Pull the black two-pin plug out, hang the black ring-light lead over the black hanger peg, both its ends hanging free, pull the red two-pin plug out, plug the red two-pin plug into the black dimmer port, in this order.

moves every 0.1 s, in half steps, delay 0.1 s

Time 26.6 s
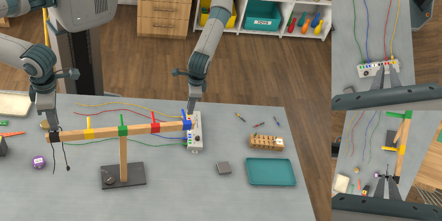C548 R432726426500600500517500401013e356660465 L550785501500600500502500600018e573683576

R499436521 L473562505e488538472
R493432548 L473570505e486538473
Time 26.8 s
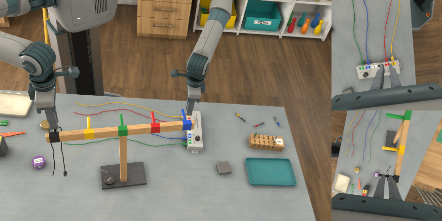C548 R432723426500600500517500401013e356659466 L549788501500600500502500600018e573684575

R487444583 L481564503
R480462614e456482523 L490554503
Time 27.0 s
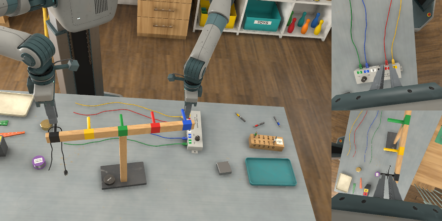C548 R432718428500600500517500401013e355656467 L546794502500600500502500600018e572687573

R478470628e451482523 L496546502
R479476625e457482522 L499540503
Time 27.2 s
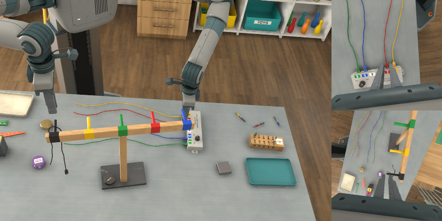C548 R430714436500600500517500401013e351655469 L545799502500600500502500600018e571690572

R481480616e464488518 L499536503
R486486591e478492514 L501524502
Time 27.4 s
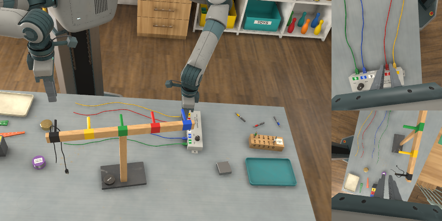C548 R428712446500600499517499401013e347654471 L545802502500600500502500600018e571692571

R491488565 L501512502
R493494539
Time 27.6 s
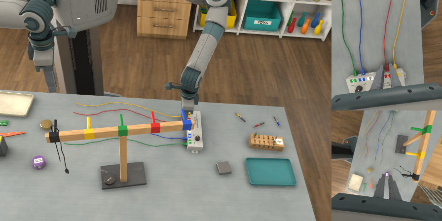C548 R427711454500600499517499401013e344653473 L545805502500600500502500600018e570693570

R498496521
hold
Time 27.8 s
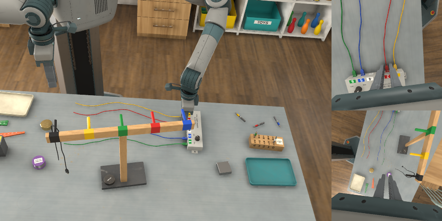C548 R426710458500600499517499401013e343652473 L545806502500600500502500600018e570694570

hold
hold
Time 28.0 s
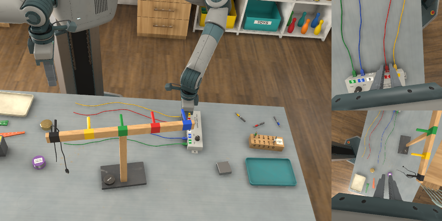C548 R426710459500600500517500401013e343652473 L545806502500600500502500600018e570694570

hold
hold
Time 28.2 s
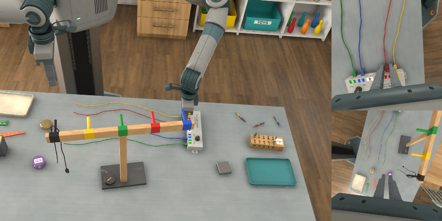C548 R426711459500600500517500401013e343652473 L545806502500600500502500600018e570694570

hold
L502498504
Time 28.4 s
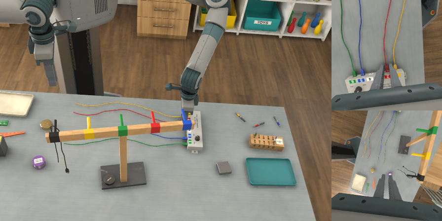C548 R426711459500600500517500401013e343652473 L545806502500600500502500600018e570694570

hold
hold
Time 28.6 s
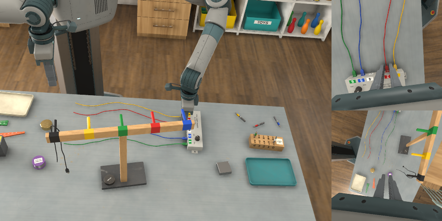C548 R426711459500600500517500401013e343652473 L545806502500600500502500600018e570694570

hold
L499498503
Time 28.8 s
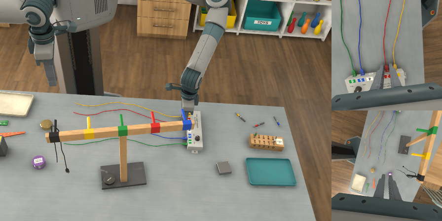C548 R426711459500600500517500401013e343652473 L545806502500600500502500600018e570694571

hold
hold
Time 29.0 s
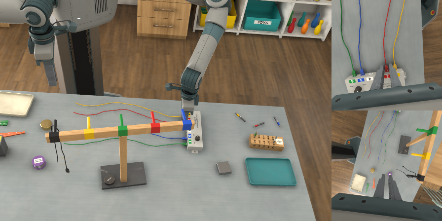C548 R426711459500600500517500401013e343652473 L545806502500600500502500600018e570694571

L499498503500500500482
hold
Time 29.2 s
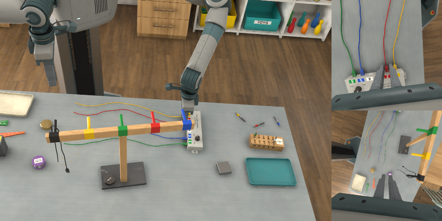C548 R426711459500600500517500401013e343652473 L545806502500600500502500600018e570694571

hold
hold
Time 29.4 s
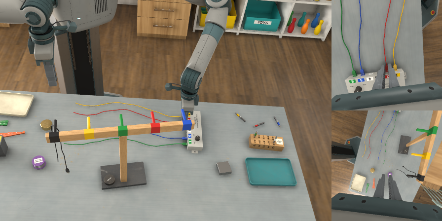C548 R426711459500600500517500401013e343652473 L545806502500600500502500600011e570694571

L497498504
L491498505
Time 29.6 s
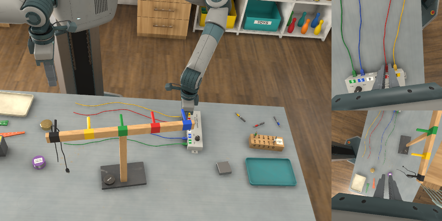C548 R426711459500600500517500401013e343652473 L545806502500600500502500600011e570694571

L484498504
L473498505
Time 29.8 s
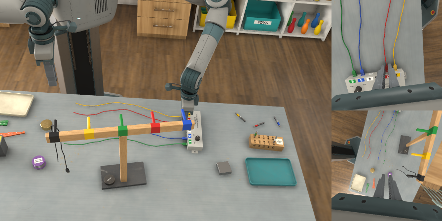C548 R426711459500600500517500401013e343652473 L545806502500600500502500600011e570694571

L466498500
L465498484
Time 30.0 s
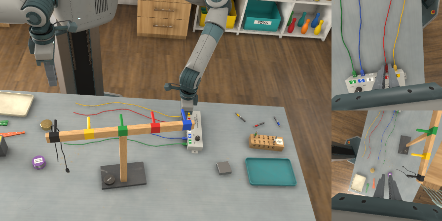C548 R427711459500600500517500401013e343652473 L544806502501600500502500600011e570694570

L477498469
L492498459
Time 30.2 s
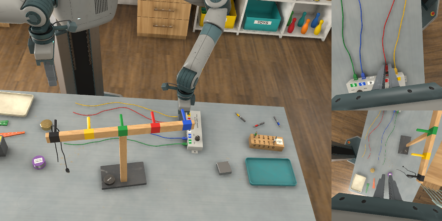C548 R426710459500600500517500401013e343652473 L541805501500600500502500600011e569694569

L505498461
L516498474
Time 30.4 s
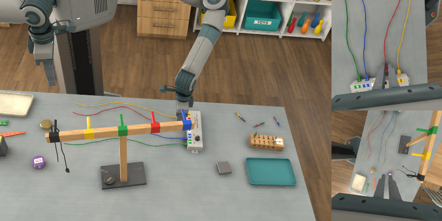C548 R426710459500600500517500401013e343652473 L540806498500600501502499600011e567695566

L519498488
hold
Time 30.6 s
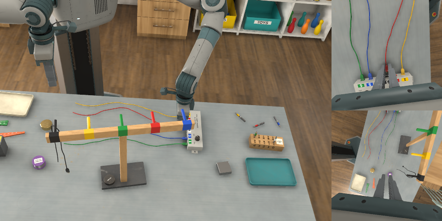C548 R426711458500600500517500401013e343652473 L541806495500600501502499600011e566696565

L510498502
hold
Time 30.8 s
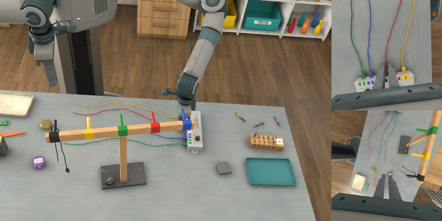C548 R426711459500600500517500401013e343652473 L542806494500600500502500600011e566696565

R499498503 L501498502
hold
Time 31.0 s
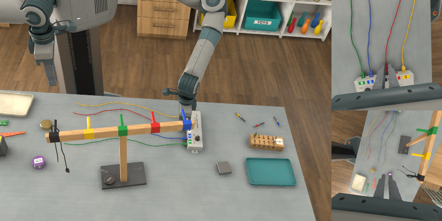C548 R426711459500600500517500401013e343652473 L543806494500600500502500600011e566696565

hold
L504498503
L508498503
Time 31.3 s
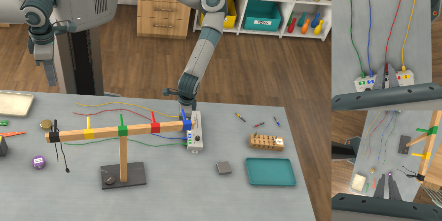C548 R426711459500600500517500401013e343652473 L543806494500600500502500600011e566696565

L511498503
L513498503
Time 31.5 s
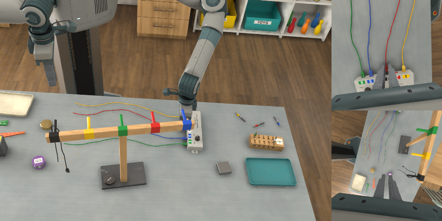C548 R426711459500600500517500401013e343652473 L543806494500600500502500600011e566696565

L514498502
L519498502
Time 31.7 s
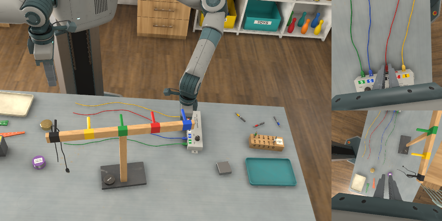C548 R426711459500600500517500401013e343652473 L544806494499600500502500600011e567697566

L521498501
L523498501
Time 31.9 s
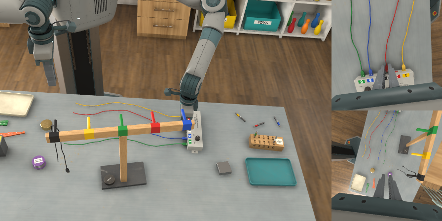C548 R426710459500600500517500401013e343652473 L544806494499600500502500600011e567697566

hold
L517498502498498496500
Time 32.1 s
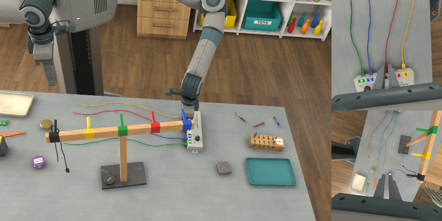C548 R426711459500600500517500401013e343652473 L545806494499600500502500600011e567697566

R502498504 L513498503
hold
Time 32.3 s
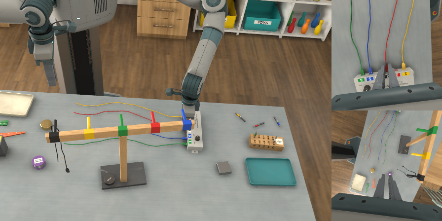C548 R426711459500600500517500401013e343652473 L545806494499600500502500600011e567697566

hold
L508498503
L504498503
